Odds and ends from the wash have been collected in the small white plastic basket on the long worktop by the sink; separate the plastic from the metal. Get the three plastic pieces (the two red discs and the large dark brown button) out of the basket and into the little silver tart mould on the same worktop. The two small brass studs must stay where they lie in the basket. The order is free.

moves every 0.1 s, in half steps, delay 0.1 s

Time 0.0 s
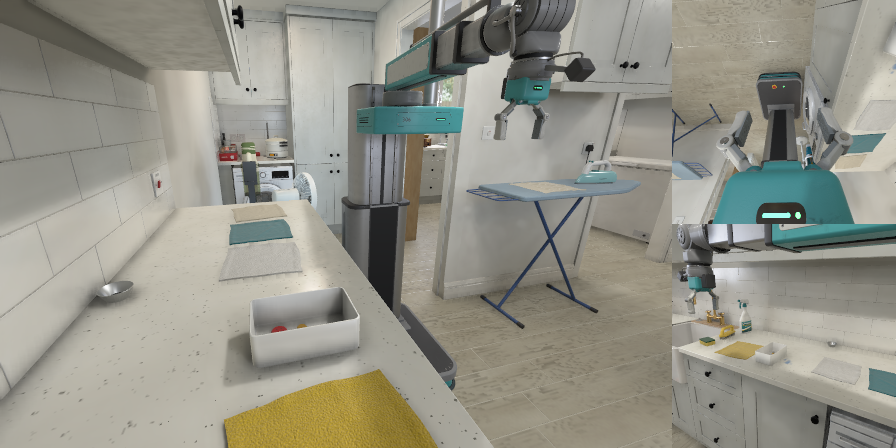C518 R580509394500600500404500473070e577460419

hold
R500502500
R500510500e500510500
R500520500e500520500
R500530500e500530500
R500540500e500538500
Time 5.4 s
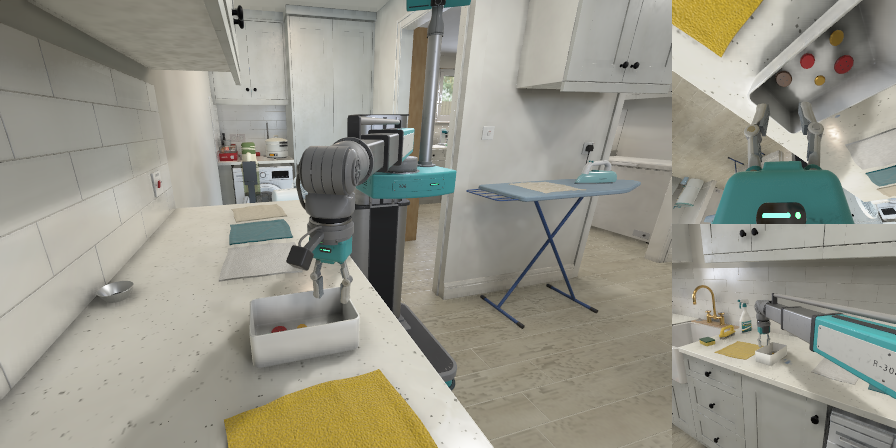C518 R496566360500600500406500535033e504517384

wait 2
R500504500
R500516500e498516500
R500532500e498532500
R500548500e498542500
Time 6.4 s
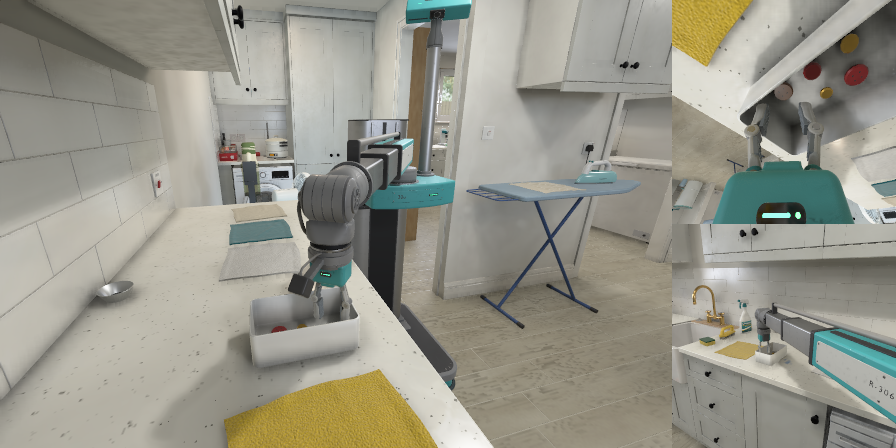C518 R496577360500600500406499535033e504529384

R500542500e500542500
R500524500e500524500
hold
hold
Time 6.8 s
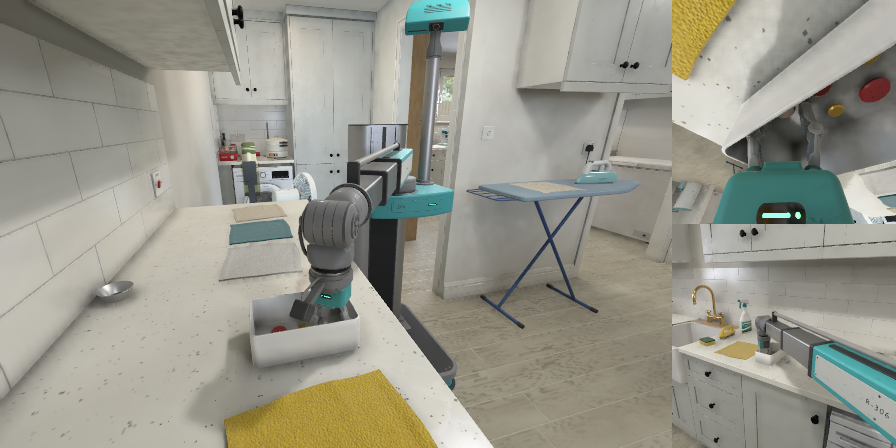C518 R496586359500600500406499535033e504537384

hold
hold
R500500500500502500491
hold
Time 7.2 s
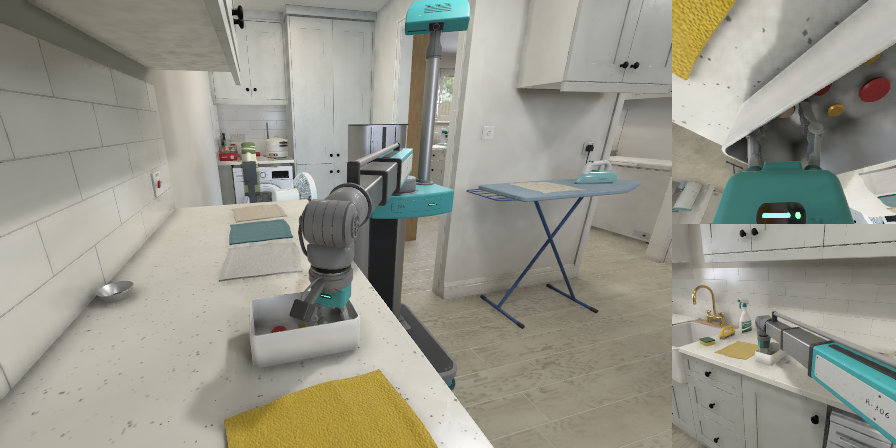C518 R496585360500600500406499535033e504537384

hold
hold
hold
hold
R500496500
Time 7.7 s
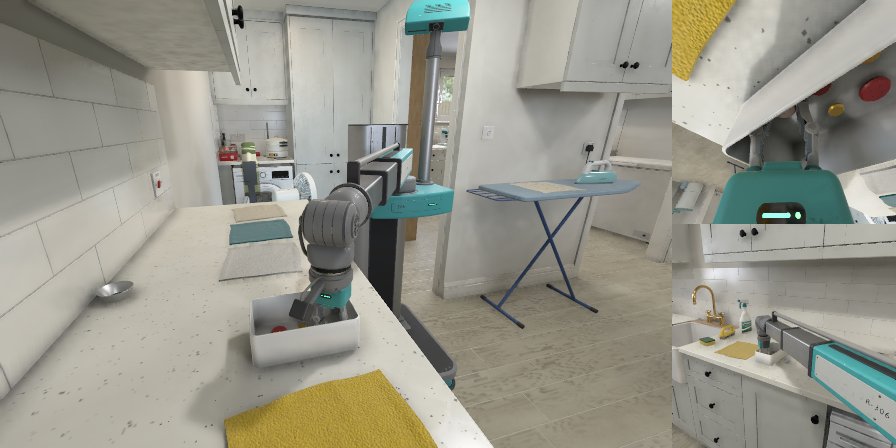C518 R496585360500600500407499536027e504537384

R500484500e500484502
R500466500e500468502
R500452500e500458502
R500444500e500454502
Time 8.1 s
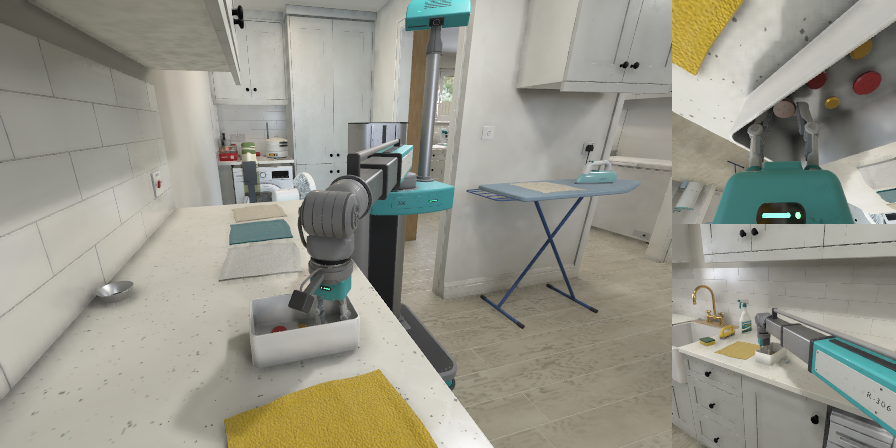C518 R496581359500600500407499536027e504533384

R500442500e500456502
R500446500e500456502
R500454502e500456502
R500472502e500472502
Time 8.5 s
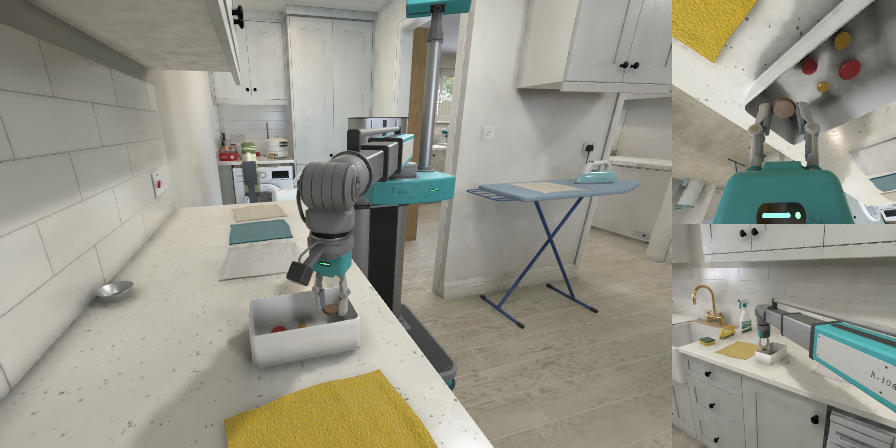C518 R496570359500600500407499536027e504523384

hold
R500502498
hold
hold
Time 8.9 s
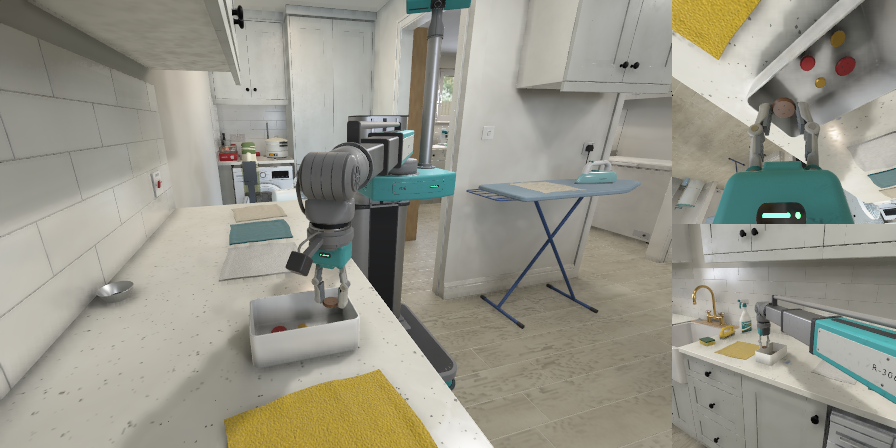C518 R496568359500600500407499536027e504519384

R474498510500506500500
R444498518500512502500
R418500524498520502500
R406500528498524502500
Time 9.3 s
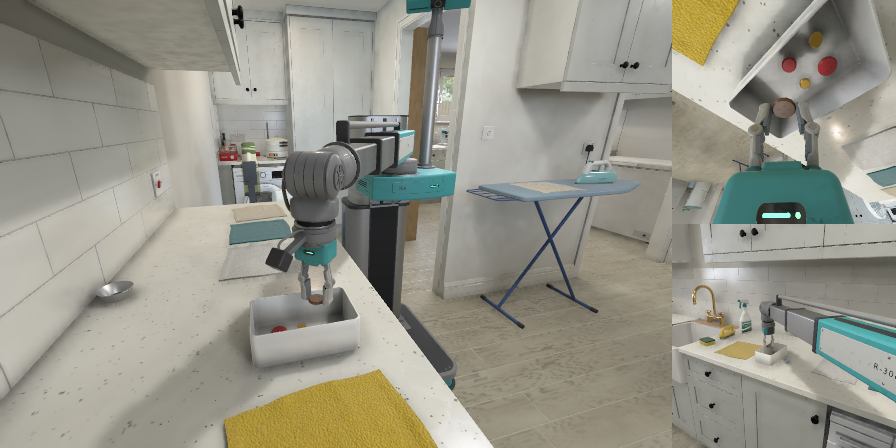C518 R488568362499600500409499542027e499519385

R399500531500524502500
R397498532499526504500
R397498530499526504500
R397500530499526504500
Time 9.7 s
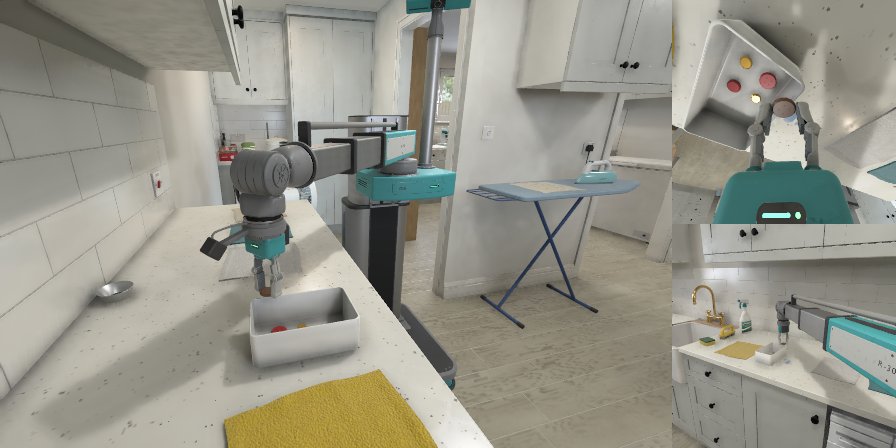C518 R466568369497600499419498559027e481519391

R397500530499526504500
R399500531497524504500
R399498531497524504500
R397498530499526504500
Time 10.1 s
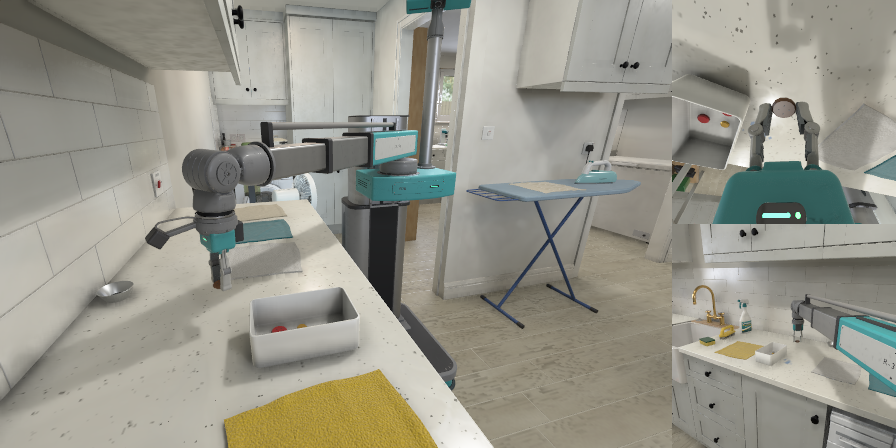C518 R443568375495600498431498573027e462519397

R397498530500526502500
R397500530498524502500
R397500532497524504500
R399498531497526504500
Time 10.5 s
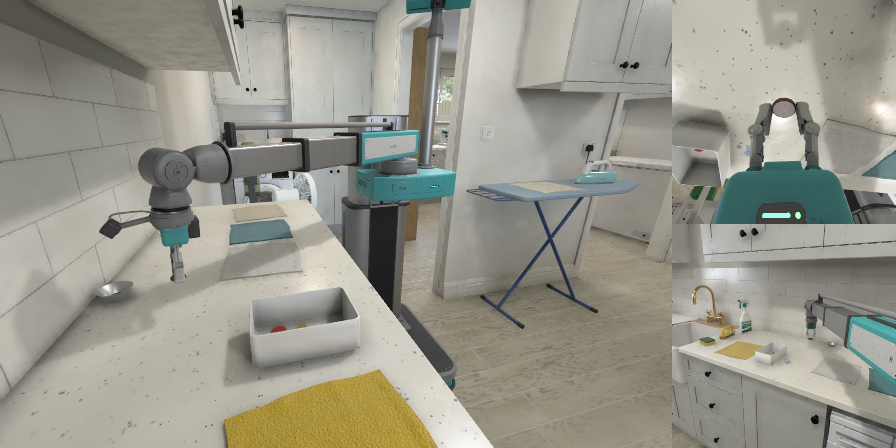C518 R420568382493600498447498585027e442519402

R399498531497526504500
R399500531497526504500
R397500530497526504500
R401498529497524504500
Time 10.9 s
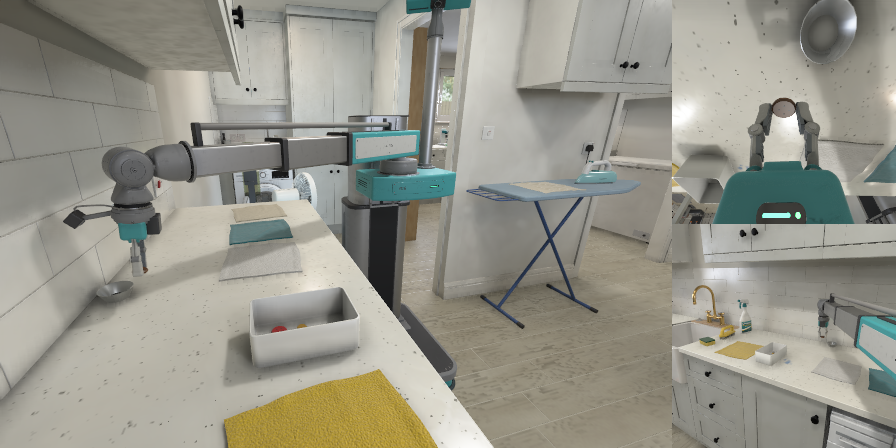C518 R398568389491600498465499594027e423519408

R418498524498520502500
R440498518498514502500
R465500512498508502500
R482500507500504502500
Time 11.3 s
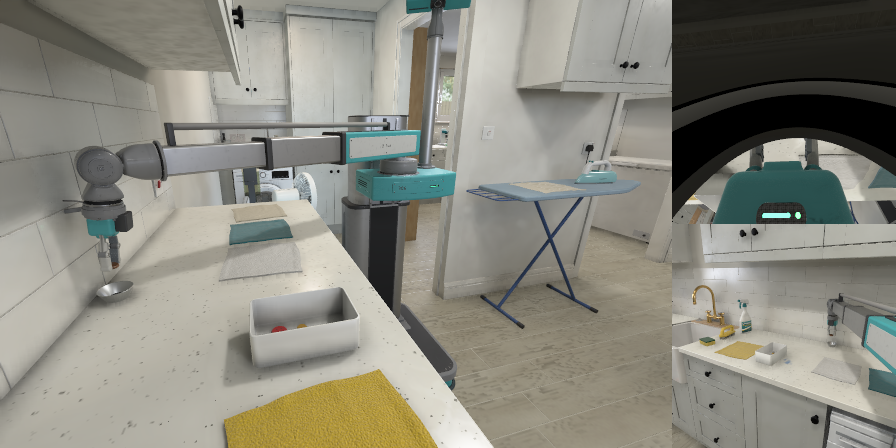C518 R381568394489599497478500597027e407519412

hold
R498500500
hold
hold
hold
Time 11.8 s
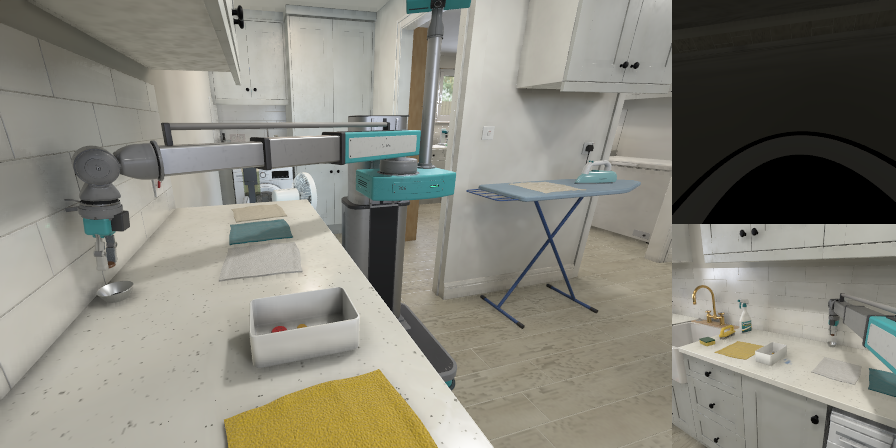C518 R380568394489599497479500598027e405519413

R502500502
R501500506
hold
hold
hold
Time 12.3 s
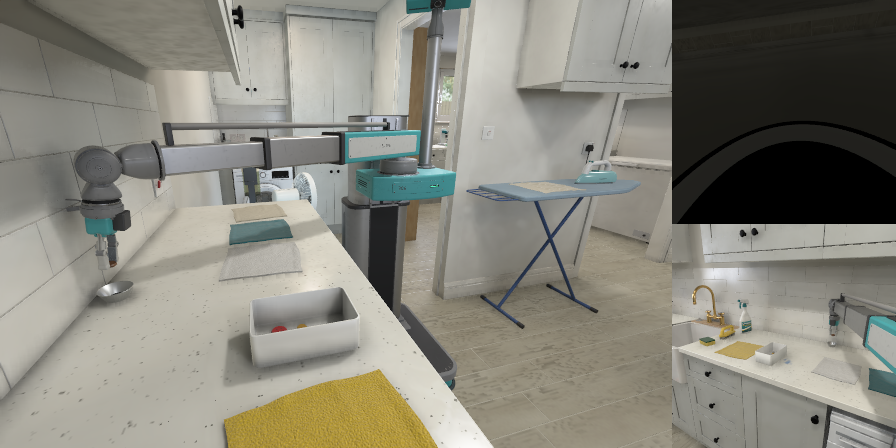C518 R380568395489599497479500598027e405519413

R500506500
R500518500e500518500
R500534500e500532500
R500546500e498542500
R500550500e498544500
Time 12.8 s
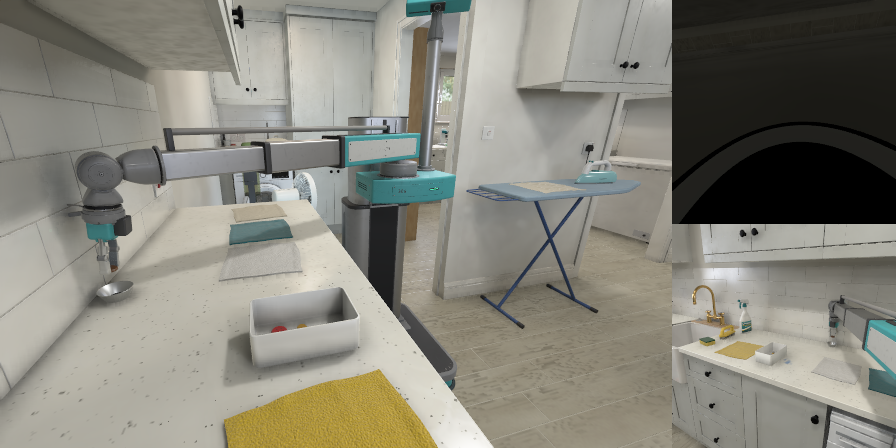C518 R380572395489599497479500598027e405523413

R500544500e500544500
R502532500e500532500
hold
hold
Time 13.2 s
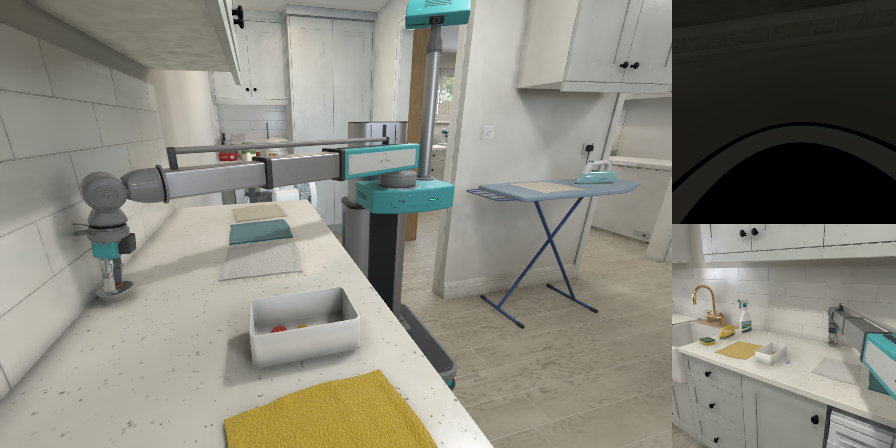C518 R380581395489599497479500598027e405532413

hold
hold
R500500500500500500510
R500500500500500500503
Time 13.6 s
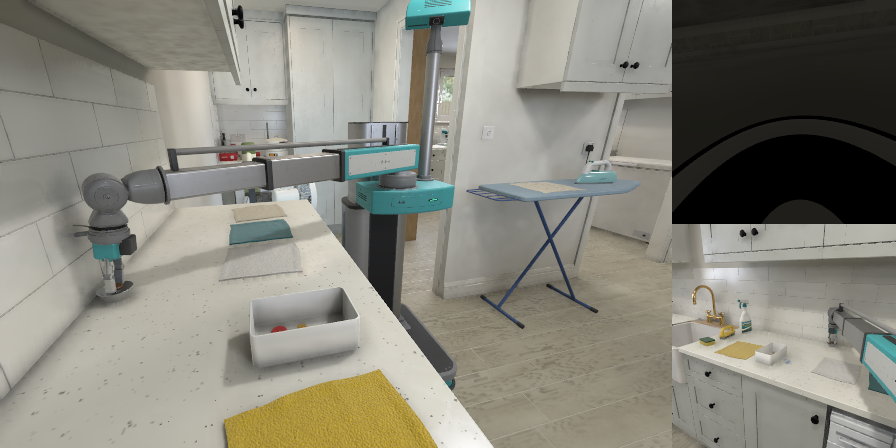C518 R380581395489599497479500598027e405532413

hold
hold
hold
hold
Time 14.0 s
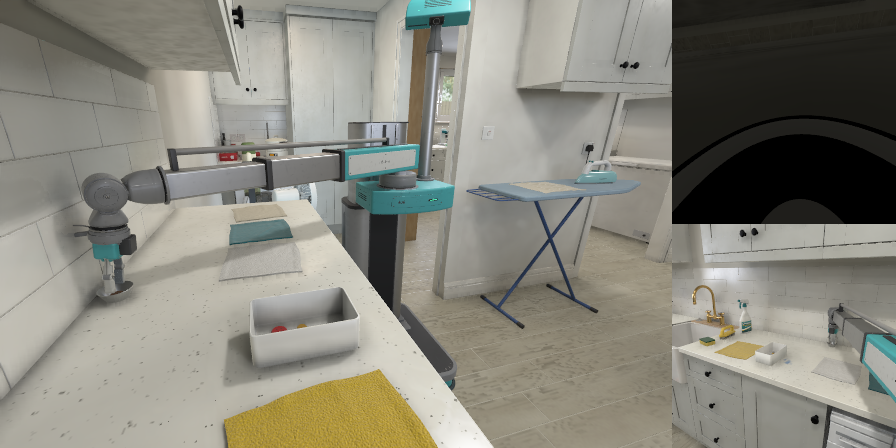C518 R380581395489599497479500598030e405532413

R500498500
R500486500e498486500
R500470500e498470500
R500456500e498460500
R500450500e498456500
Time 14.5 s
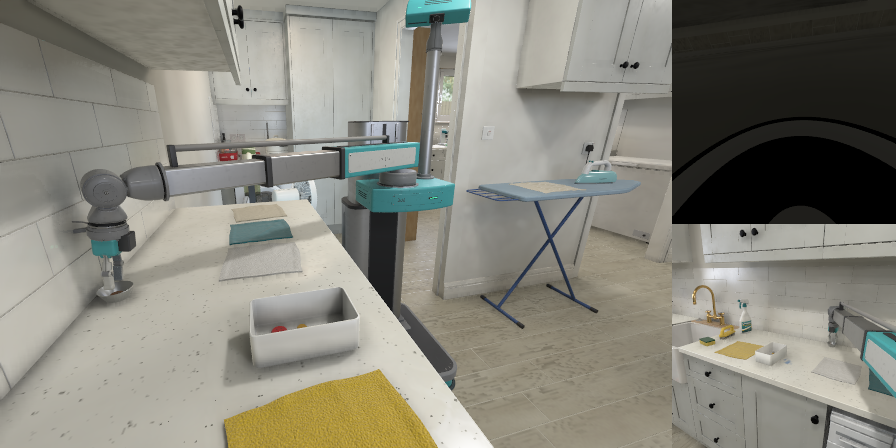C518 R380578395489599497479500598030e405529413

R500454500e498456500
R500464500e498466500
hold
hold
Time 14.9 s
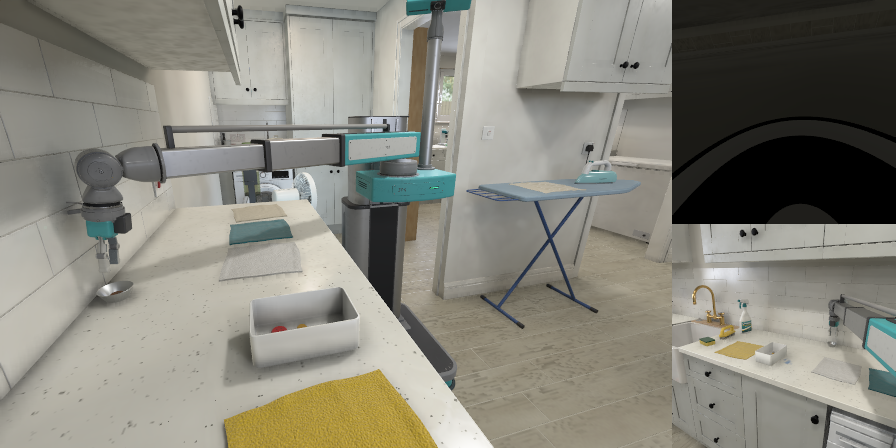C518 R380568395489599497479500598030e405520413

hold
R526500492498508498505
R554500483498518498500
R578500473499524496500
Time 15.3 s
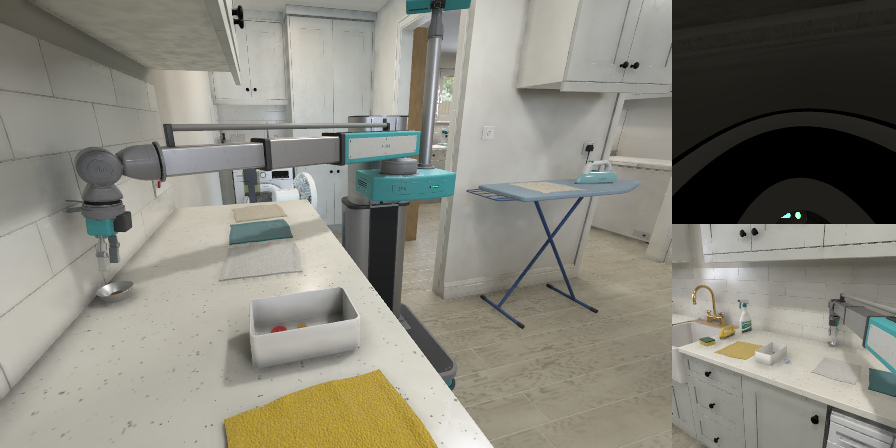C518 R382568394489599497481501598030e407520413

R591500468499528496500
R599500467499530496500
R601500467499530496500
R599500467499530496500
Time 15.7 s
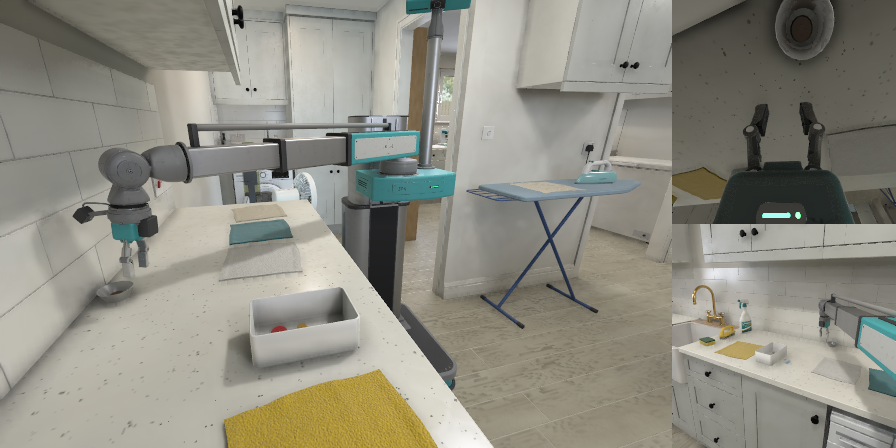C518 R401568388491600498501502600035e423520407

R598500465499530496500
R598500465499530496500
R599500467499532496500
R599500467499532496500
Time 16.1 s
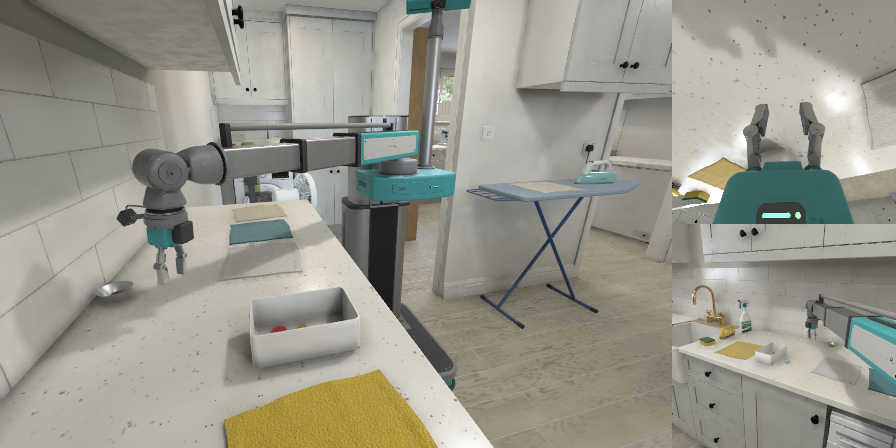C518 R423568380494600499524502597035e442520401

R600500465499530496500
R600500465499530494500
R599500467499530494500
R597500467499530496500
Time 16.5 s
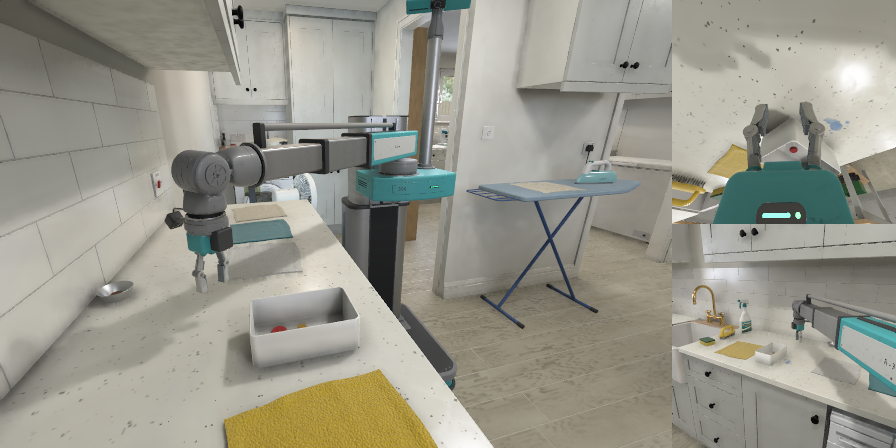C518 R445569373497600500546502589035e461520395

R595500466501530496500
R585500471501526496500
R567500478500522498500
R545498486500514498500
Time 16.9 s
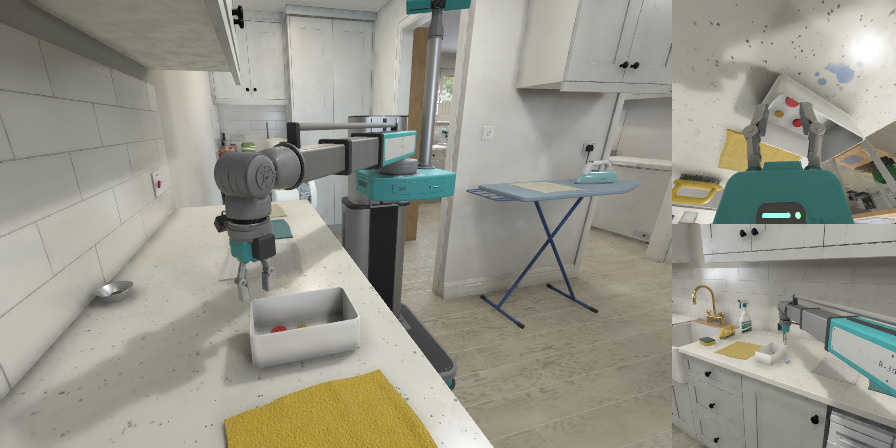C518 R466569366499600500564500576035e478520389

R528498491500508498500
R513500496
R504500499498502500500
hold
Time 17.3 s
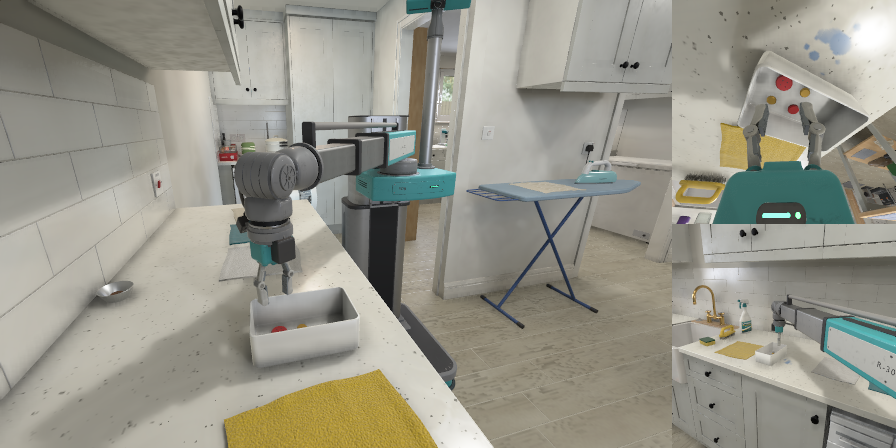C518 R473568364500600501570500571035e484520387

R500500500
hold
hold
R500504500
R500518500e498518498
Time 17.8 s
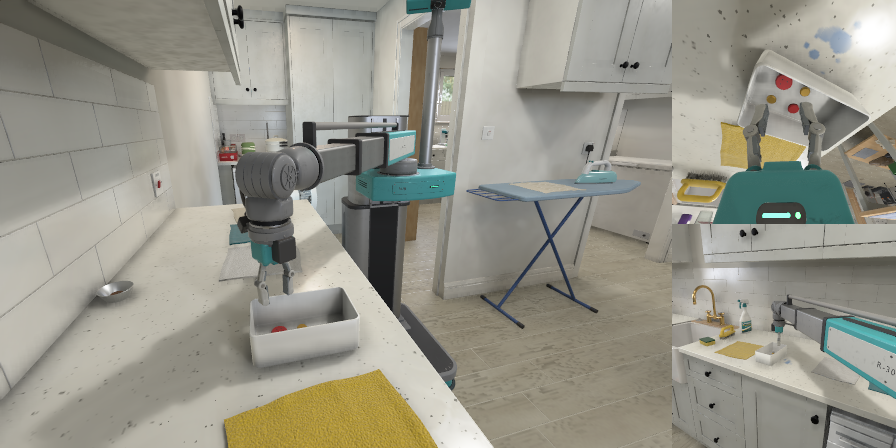C518 R473568363500600500571500571035e484520387

R500534500e498534498
R500548500e498542498
R500554500e498544498
R500556500e498544498
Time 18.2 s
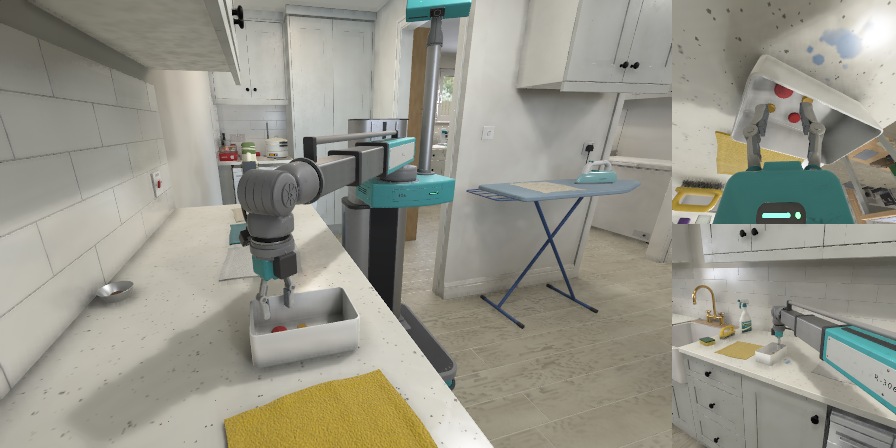C518 R473576363500600500571500571035e484526387

R500552500e498544498
R500544500e498544498
hold
R500506500
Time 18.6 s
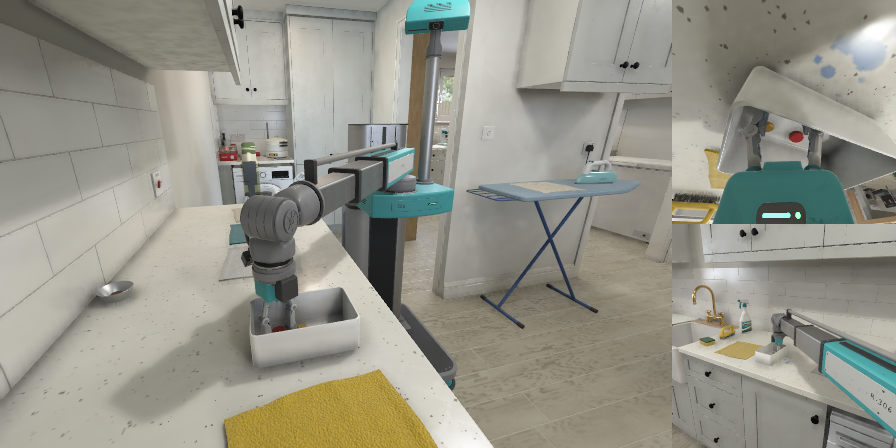C518 R473586363500600500571500571035e484536387

hold
hold
R500498500500500500489
hold
hold
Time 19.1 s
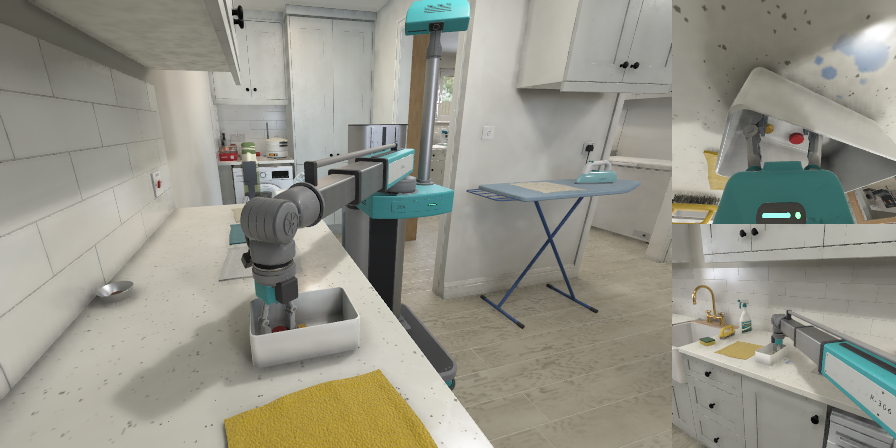C518 R473585363500600500571500571034e484537387

hold
hold
hold
R500498500500500500496
R500486500e498486500
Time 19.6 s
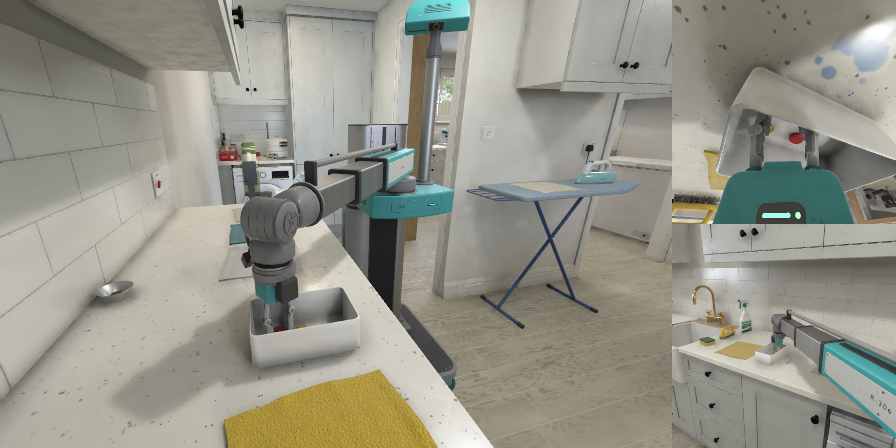C518 R473585363500600500571500571027e484537387

R500470500e498470500
R500454500e498460500
R500446500e498456500
R500442500e498456500
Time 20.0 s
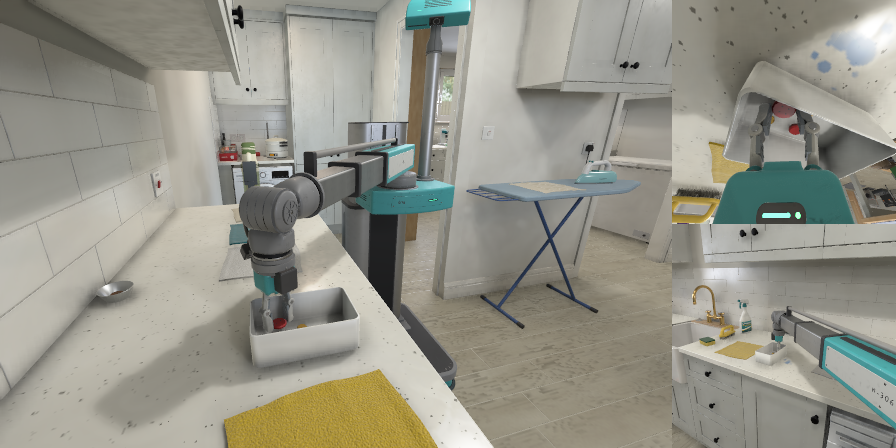C518 R473580363500600500571500571027e484531387

R500444500e500456500
R500452500e500456500
R500468500e500470500
hold
